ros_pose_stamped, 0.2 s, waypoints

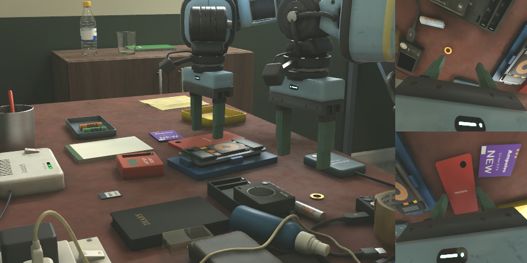R 537 -114 31, 0 -1 -100, 18 -98 1, 65. L 507 184 59, 0 1 -100, 19 -98 -1, 74. Camera 954 828 300, -37 -89 -26, -92 39 0
right_pose: {position: {x: 0.5373, y: -0.1136, z: 0.0312}, orientation: {x: 0.996, y: 0.092, z: 0.001, w: 0.006}}
right_gripper: {position: 0.0650}
left_pose: {position: {x: 0.5074, y: 0.1836, z: 0.0587}, orientation: {x: -0.996, y: -0.095, z: 0.000, w: 0.005}}
left_gripper: {position: 0.0741}

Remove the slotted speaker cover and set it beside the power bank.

right_pose: {position: {x: 0.5451, y: -0.1186, z: 0.0502}, orientation: {x: 0.996, y: 0.092, z: 0.001, w: 0.006}}
left_pose: {position: {x: 0.5076, y: 0.1304, z: 0.0637}, orientation: {x: -0.995, y: -0.095, z: 0.000, w: 0.006}}
left_gripper: {position: 0.0772}
